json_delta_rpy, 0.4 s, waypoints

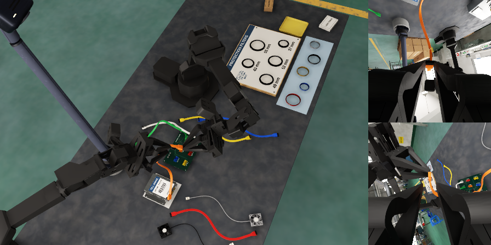R 276 37 345, 34 80 -49, -21 -45 -87, 21. L 313 84 326, -62 -63 -47, 58 -77 25, 13. Camera 643 -285 1234, -35 40 -85, 82 57 -7

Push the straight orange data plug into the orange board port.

{"right": {"position": {"x": -0.1, "y": -0.3, "z": 0.0}, "rotation": {"roll": -0.1, "pitch": 0.0, "yaw": 0.0}}, "left": {"position": {"x": 0.0, "y": 0.0, "z": -0.1}, "rotation": {"roll": 0.0, "pitch": 0.1, "yaw": 0.0}, "grip": 0.06}}
